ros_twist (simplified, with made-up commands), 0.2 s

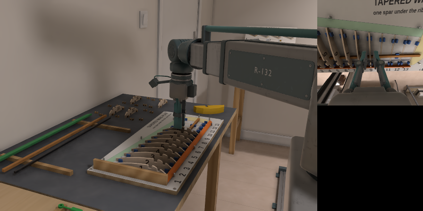R 471 -405 51, 0 1 -100, 0 -100 -1, 17. Camera 171 502 397, 36 -89 -29, -92 -39 2

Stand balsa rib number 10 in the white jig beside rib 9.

twist: {linear: {x: 0.129, y: -0.063, z: 0.060}, angular: {x: 0.00, y: 0.00, z: -0.52}}
gripper: {position: 0.020}
